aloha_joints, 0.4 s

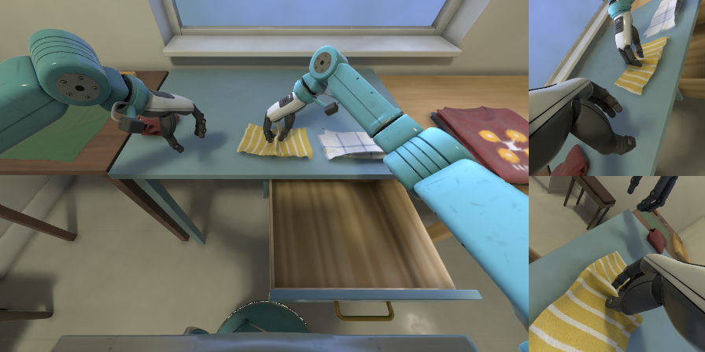R joints 83 9 -50 52 81 -84 -59, 633 -45 814, 0 -1 -100, -1 100 -1, 9, tips 15 42 124, 21 73 126, 4 59 126. L joints 87 54 -62 119 71 -73 26, 536 178 897, 0 0 -100, -82 57 0, 46, tips 15 -16 124, 21 -77 125, 4 -78 125. Torso joints 168. Base. Head 0 54. Camera 205 0 1209, 58 0 -81, 0 -100 0
[1.517, 0.948, -1.079, 2.069, 1.234, -1.276, 0.460, 0.48, 0.015, -0.016, 0.124, 0.021, -0.077, 0.125, 0.004, -0.078, 0.125, 1.456, 0.162, -0.866, 0.912, 1.411, -1.458, -1.024, 0.10, 0.015, 0.042, 0.124, 0.021, 0.073, 0.126, 0.004, 0.059, 0.126, 0.168, 0.000, 0.000, 0.000, -0.001, 0.949]

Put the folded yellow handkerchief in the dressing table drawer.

[1.516, 0.948, -1.079, 2.069, 1.233, -1.275, 0.460, 0.48, 0.015, -0.016, 0.124, 0.021, -0.078, 0.125, 0.004, -0.078, 0.125, 1.532, 0.189, -0.829, 0.985, 1.436, -1.556, -0.932, 0.05, 0.015, 0.047, 0.124, 0.021, 0.073, 0.126, 0.004, 0.059, 0.126, 0.168, 0.000, 0.000, 0.000, 0.001, 0.948]
